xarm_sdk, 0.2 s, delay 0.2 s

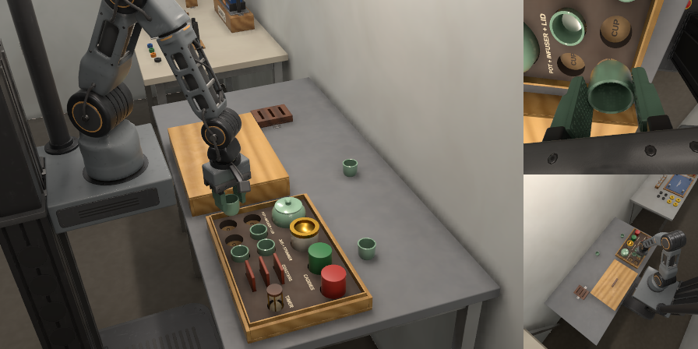R 293 -185 936, 0 0 -100, -96 -29 0, 41. Base. Camera 63 -1280 1725, 23 81 -55, 95 -32 -7
arm.set_servo_cartesian([292.9, -185.4, 935.8, 179.8, -0.1, -72.8])
arm.set_gripper_position(367)
base.move(0.0, 0.0, 0.0)

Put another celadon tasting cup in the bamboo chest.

arm.set_servo_cartesian([291.8, -144.4, 895.2, 180.0, 0.2, -90.0])
arm.set_gripper_position(332)
